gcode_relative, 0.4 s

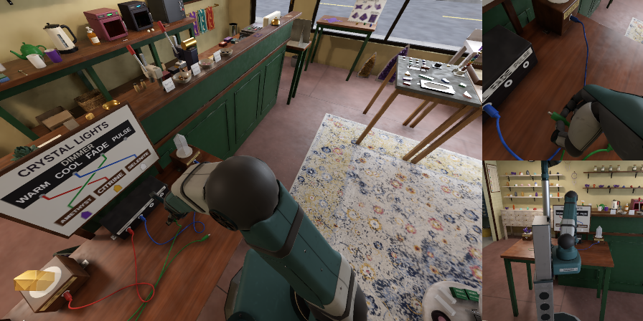R 175 521 872, -50 44 -75, 77 -18 -61, 2, tips 18 33 107, 19 56 108, 7 45 64. Base. Camera 13 192 1577, 60 16 -78, 25 -97 0

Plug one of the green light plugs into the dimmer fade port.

G91 G1 X9.8 Y35.3 Z-10.0 A-0.6 B0.3 C-1.5 S0.0
